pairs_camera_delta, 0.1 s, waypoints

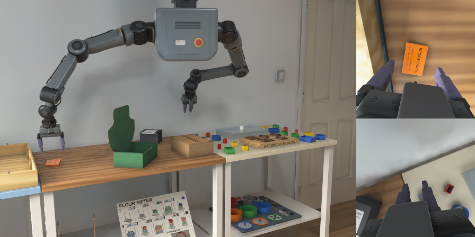R 63 -57 2365, -10 73 67, 97 -8 23, 30. L -640 152 1801, -3 93 36, 98 -5 21, 94. Base. Camera 515, -2 -99 -16

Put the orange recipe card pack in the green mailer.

R: position x=+1 y=+0 z=+0 | L: position x=-1 y=+27 z=+6 rotation rx=-0.1 ry=-0.1 rz=+0.1 | base forward=+0 left=+0 turn_left=+0.0
